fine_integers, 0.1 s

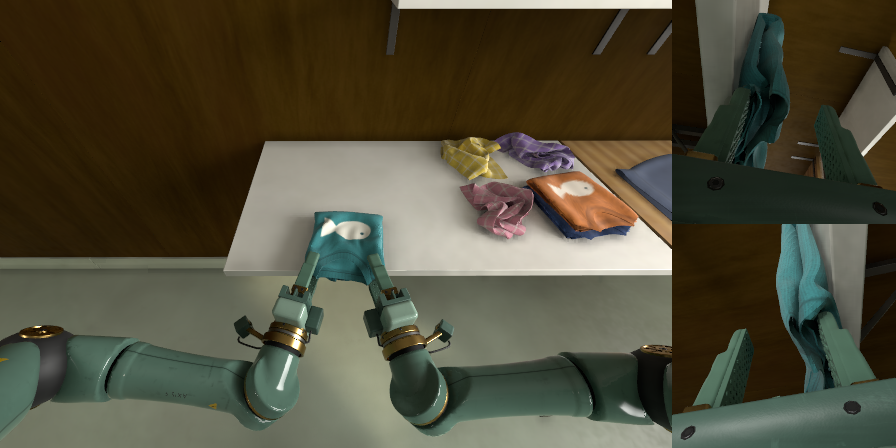R 482 -69 800, 97 26 2, 2 0 -100, 52. L 487 44 799, 96 -26 3, -3 -1 100, 52. Base. Head 0 48. Camera 208 0 1232, 67 0 -74, 0 -100 0
48169,-6869,80008,-13068,9969,-10319,5151,48677,4362,79944,13143,9823,10351,5204,0,0,0,16,8363

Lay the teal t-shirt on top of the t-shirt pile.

48498,-6870,80073,-13086,9989,-10306,5151,48997,4353,80024,13196,9882,10304,5203,-10,0,0,14,8363
